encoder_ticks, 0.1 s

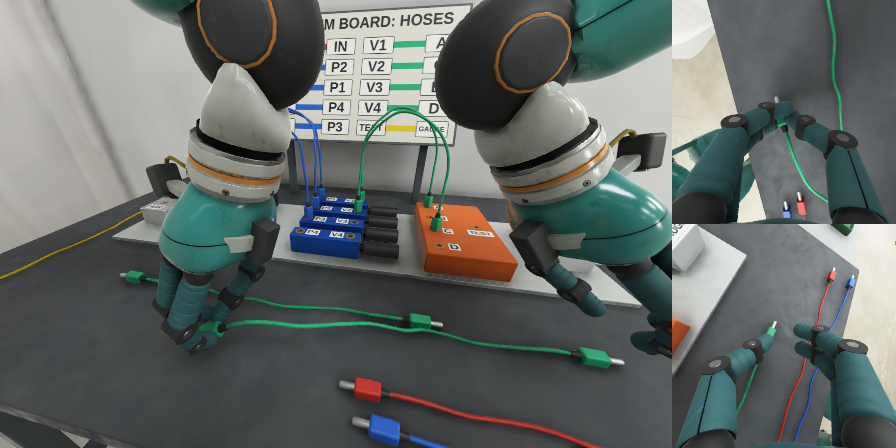R joints 98 47 -104 113 -88 99 66, 344 -245 79, -13 -62 -77, -92 -22 33, 22, tips 0 -20 145, 12 18 146, -12 19 147. L joints 118 32 -121 111 -79 62 62, 361 122 52, -1 34 -94, 88 -44 -17, 0, tips 0 9 144, 12 1 143, -12 -13 147. Torso joints 483. Base. Head 0 29. Camera 199 0 246, 88 0 -48, 0 -100 0
3168,2580,861,3338,1041,3174,2796,22,0,-20,145,12,18,146,-12,19,147,3387,2408,667,3306,1155,2758,2748,0,0,9,144,12,1,143,-12,-13,147,483,0,0,2048,2049,2374

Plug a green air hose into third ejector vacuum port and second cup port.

3144,2538,834,3262,1030,3192,2790,22,0,-20,146,12,18,146,-12,20,147,3386,2489,683,3352,1139,2696,2722,0,0,-1,139,12,3,142,-12,4,140,483,0,0,2048,2049,2374
